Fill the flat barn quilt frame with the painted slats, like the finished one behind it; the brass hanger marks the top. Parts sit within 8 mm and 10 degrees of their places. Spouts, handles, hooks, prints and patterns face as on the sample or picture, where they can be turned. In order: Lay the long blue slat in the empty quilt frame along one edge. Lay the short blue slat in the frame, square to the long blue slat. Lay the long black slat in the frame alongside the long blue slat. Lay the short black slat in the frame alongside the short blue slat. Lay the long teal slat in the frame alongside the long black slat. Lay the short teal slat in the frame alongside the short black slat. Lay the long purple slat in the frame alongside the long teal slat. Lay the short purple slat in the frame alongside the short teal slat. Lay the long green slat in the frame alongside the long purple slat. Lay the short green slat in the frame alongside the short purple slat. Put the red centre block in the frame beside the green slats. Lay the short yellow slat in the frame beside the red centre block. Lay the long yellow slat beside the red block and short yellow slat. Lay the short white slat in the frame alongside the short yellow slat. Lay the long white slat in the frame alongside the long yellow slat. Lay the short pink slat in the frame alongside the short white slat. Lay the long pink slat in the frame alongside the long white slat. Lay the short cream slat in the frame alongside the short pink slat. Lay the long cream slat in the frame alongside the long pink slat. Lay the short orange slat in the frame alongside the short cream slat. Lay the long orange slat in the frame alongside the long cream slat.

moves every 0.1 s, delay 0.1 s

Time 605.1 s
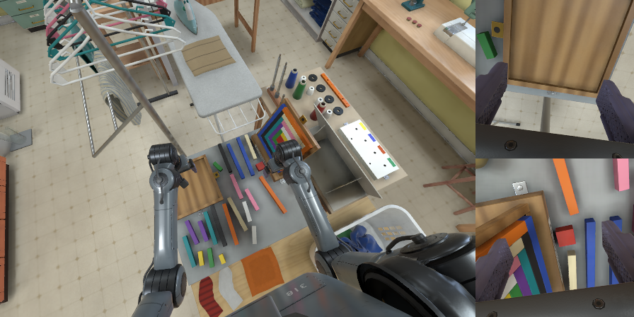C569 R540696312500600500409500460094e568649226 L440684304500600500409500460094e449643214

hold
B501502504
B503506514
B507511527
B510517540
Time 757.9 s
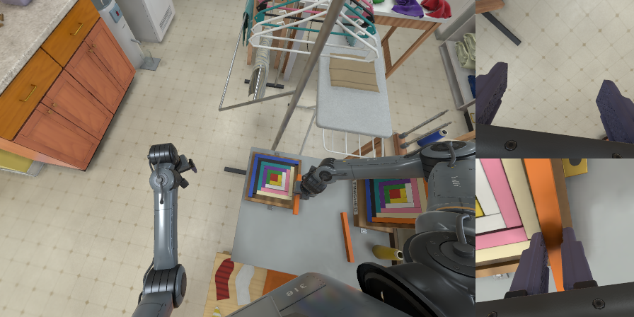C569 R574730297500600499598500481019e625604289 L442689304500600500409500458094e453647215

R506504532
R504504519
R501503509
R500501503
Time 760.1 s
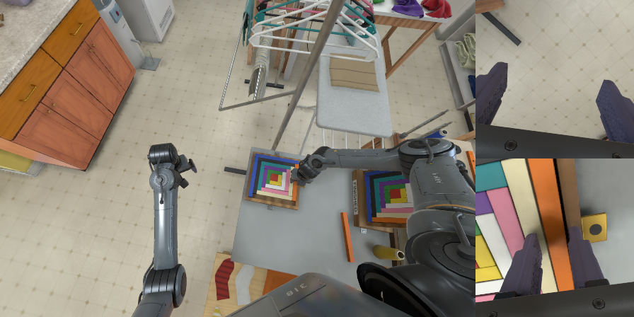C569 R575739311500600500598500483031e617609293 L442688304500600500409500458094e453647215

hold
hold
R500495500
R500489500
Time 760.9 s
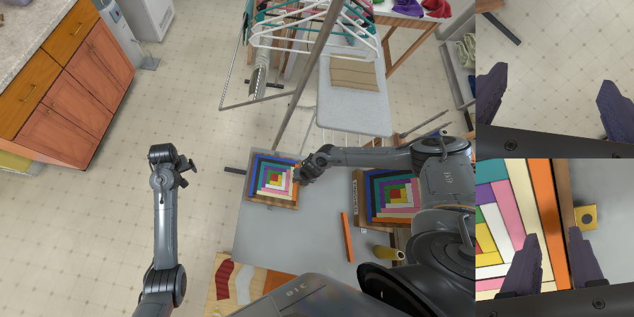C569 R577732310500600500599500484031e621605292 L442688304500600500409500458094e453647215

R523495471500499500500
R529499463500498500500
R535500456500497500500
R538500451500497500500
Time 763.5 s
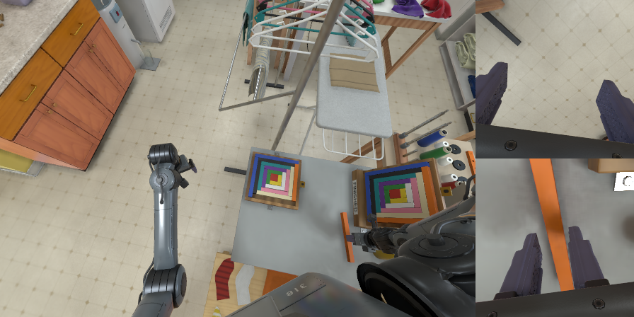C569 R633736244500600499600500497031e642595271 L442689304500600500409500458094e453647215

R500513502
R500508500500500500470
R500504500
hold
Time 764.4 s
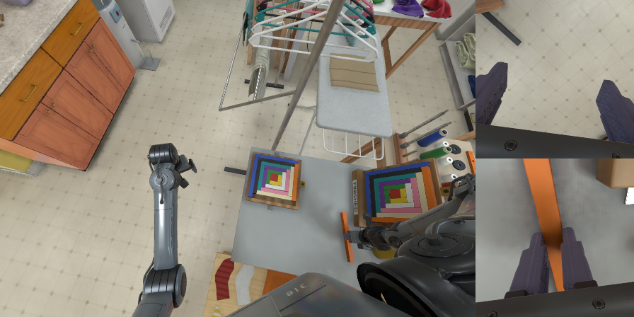C569 R633742245500600500600500497019e639601271 L442689304500600500409500458094e453647215

R500486500
R500479501
R499476501500499500500
R495479503500497500500
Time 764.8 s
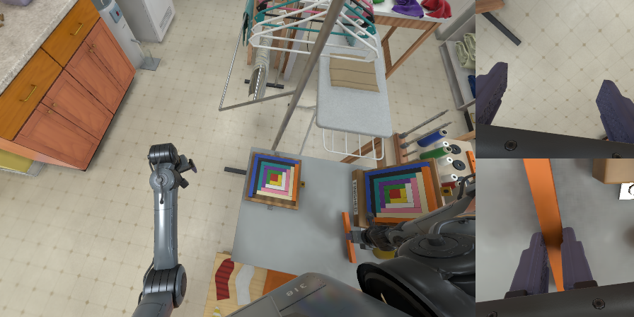C569 R633736245500600500600500497019e642595271 L442689304500600500409500458094e453647215

R489486505500495500500
R479493510500491500500
R471498514500486500500
R460500520500481500500
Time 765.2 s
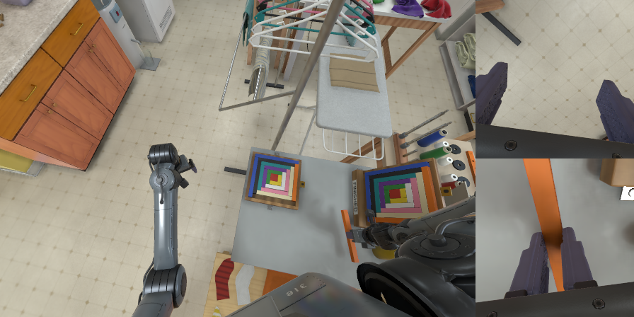C569 R628730248500600500600500505019e643589272 L442689304500600500409500458094e453647215

R451501524500477500500
R445501527500474500500
R442500528500472501500
R440500530500472501500
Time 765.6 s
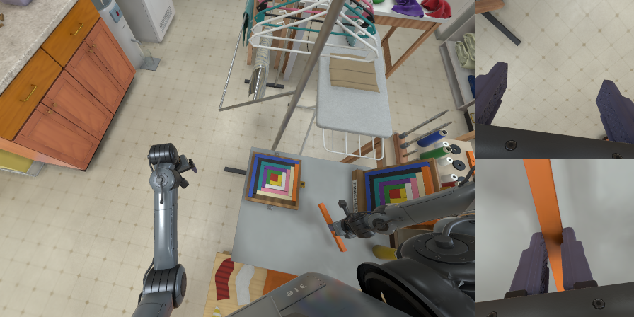C569 R608730257500600500592500538019e640592275 L442689304500600500409500458094e453647215

R440500530500472500500e476522523
R439500529499471500500
R439500530500471500500
R442500529500473500500
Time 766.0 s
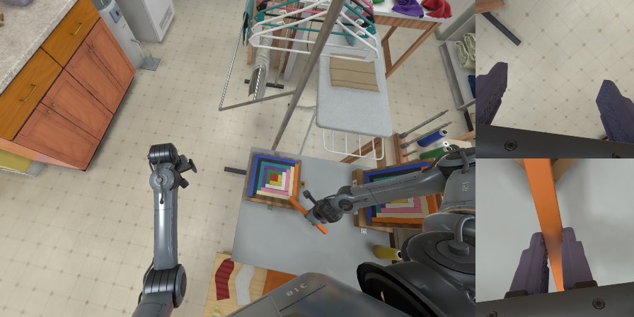C569 R580730270499600500567501575019e630601284 L442689304500600500409500458094e453647215

R446500527500475499500
R453501523500477499500
R460502519500481500500
R471503514500486500500
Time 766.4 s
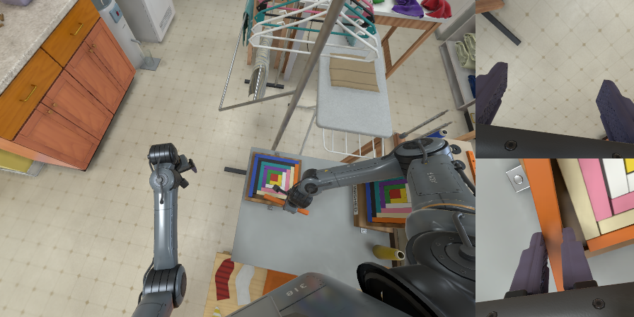C569 R557730282500600500533500594019e614610294 L442688304500600500409500458094e453647215

R481503510500491500500
R490503505500495500500
R495503502
hold
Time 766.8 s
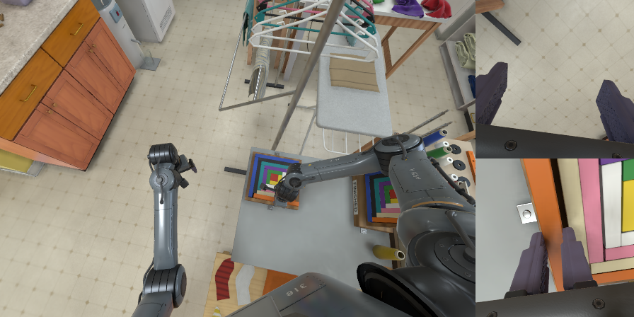C569 R547731286500600500518500598019e606613298 L442688304500600500409500458094e453647215

hold
hold
R500507500
R499514501
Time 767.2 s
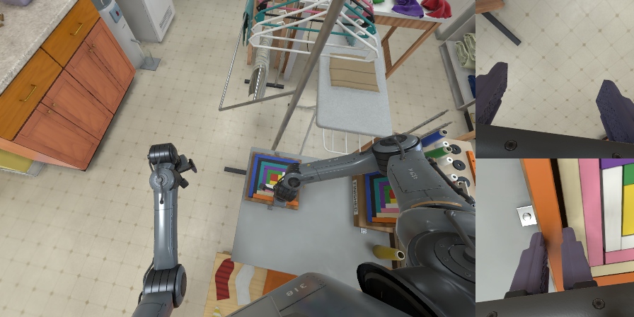C569 R547732286500600500518500598019e605614298 L442688304500600500409500458094e453647215

R497512504
R497507506
R498506505
R498507502
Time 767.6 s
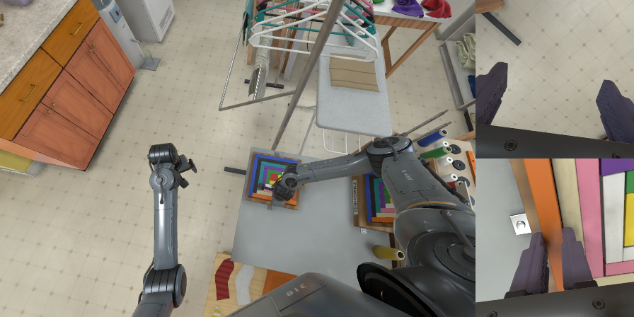C569 R546737288501600500517500598019e602616297 L442689304500600500409500458094e453647215

R497506500500500501500
R497503500
hold
hold
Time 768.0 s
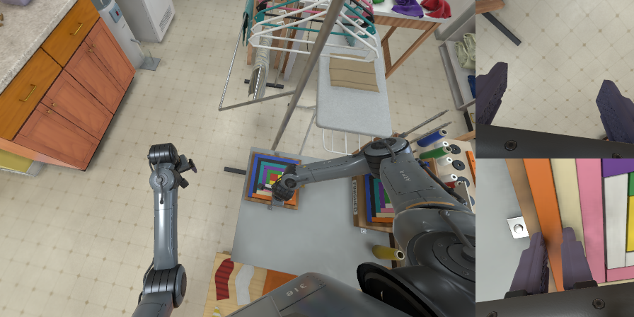C569 R546739288500600500518500598019e601617297 L442689304500600500409500458094e453647215

R497501501500500500511
hold
hold
hold
R499500500
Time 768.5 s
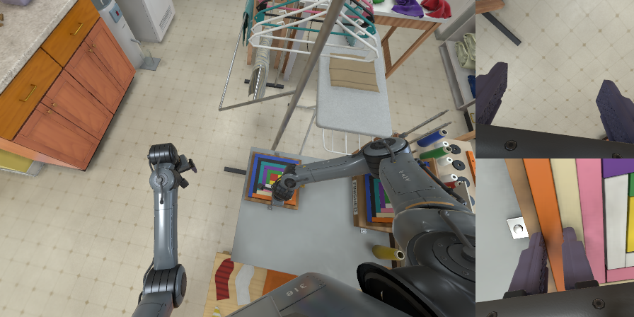C569 R546739288500600500518500598027e601617297 L442689304500600500409500458094e453647215

hold
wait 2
R500498500
R500494500
R500486501
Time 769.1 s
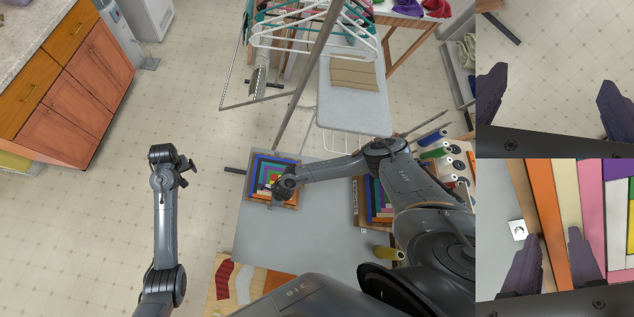C569 R545739288500600500518500598030e601617297 L442688304500600500409500458094e453647215

R500478502500500500540
R497470506500499500540
R493465511500500500540e504482510
R488463520500500500540
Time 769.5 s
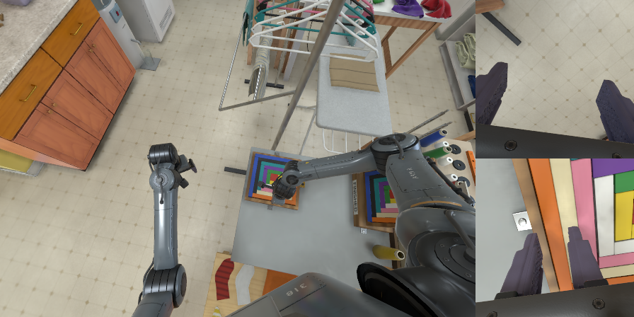C569 R545729289500600500517500599030e604613299 L442689304500600500409500458094e453647215

R484462528500500500540
R481462532500500500540
R479462533499500500536
R479466533
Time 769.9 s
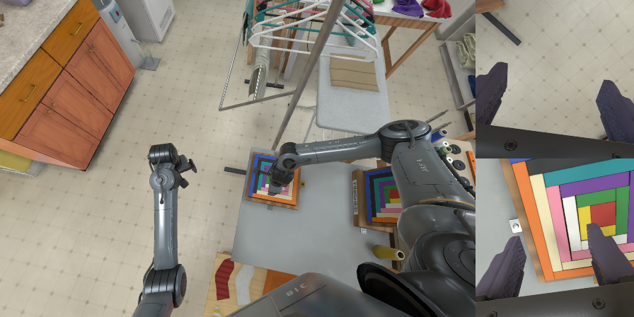C569 R538712300500600500517500598070e603605304 L442689304500600500409500458094e453647215

R480471534
R482481530
R485490525
R490496516
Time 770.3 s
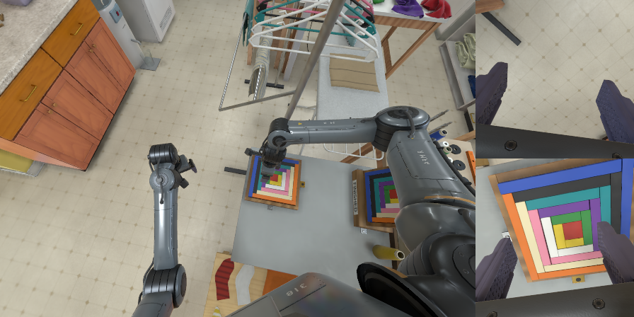C569 R529700315500600499517501598092e596600310 L442689304500600500409500458094e453647215

R495499508
R498500503
hold
hold
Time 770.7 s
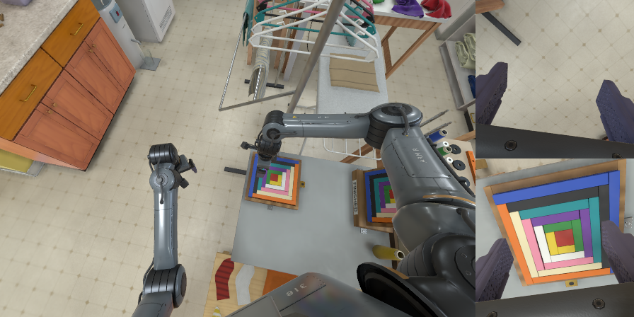C569 R526699319500600499517501599094e593599311 L442689304500600500409500458094e453647215

hold
hold
hold
hold
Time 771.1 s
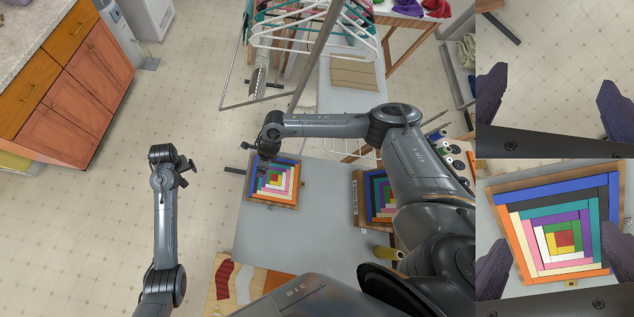C569 R526699319500600499517501599094e593599311 L442689304500600500409500458094e453647215

hold
hold
hold
hold
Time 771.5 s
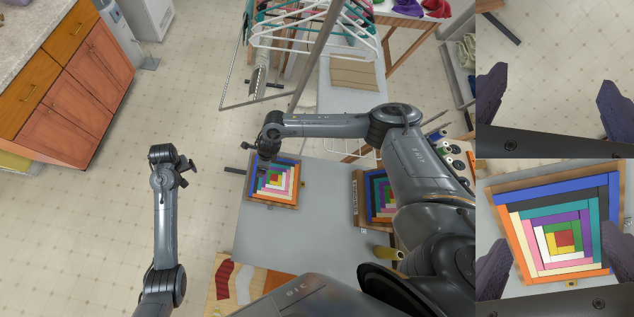C569 R526699319500600499517501599094e593599311 L442689304500600500409500458094e453647215

done
